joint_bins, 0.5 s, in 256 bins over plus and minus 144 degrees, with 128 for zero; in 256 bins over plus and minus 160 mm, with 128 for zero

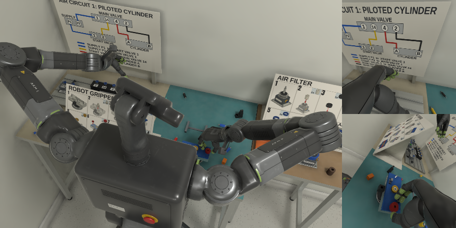R joints 108 48 -144 120 89 -12 -12, 344 -150 96, 0 0 -100, 29 96 0, 30, tips 15 24 125, 24 69 126, 6 69 125, -10 41 66, -21 39 59. L joints -41 124 21 111 48 -24 125, 532 302 270, 29 -51 -81, -87 -50 0, 96, tips 15 12 123, 21 -106 124, 4 -106 125, -13 -107 122, -28 -104 102. Torso joints 380. Base. Camera -355 -198 1159, 61 19 -77, 30 -95 0

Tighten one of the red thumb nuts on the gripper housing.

117 132 144 122 146 111 96 78 128 128 128 128 128 128 128 128 128 128 128 128 128 128 128 128 128 128 128 128 128 128 255 128 128 128 128 128 128 128 128 128 128 128 128 128 128 128 127 128 128 128
